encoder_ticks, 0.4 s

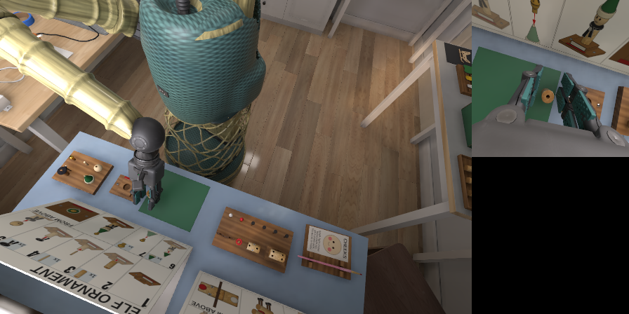R joints 126 -1 73 117 87 62 100, 513 283 49, 43 16 -89, 36 -93 0, 36. Torso joints 408. Base. Camera 521 574 734, -39 -24 -89, -65 76 8
3481,2035,2883,3381,3034,2757,3184,36,408,0,0,2048

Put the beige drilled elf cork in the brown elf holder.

3504,2029,2873,3418,2950,2754,3266,36,408,0,0,2048
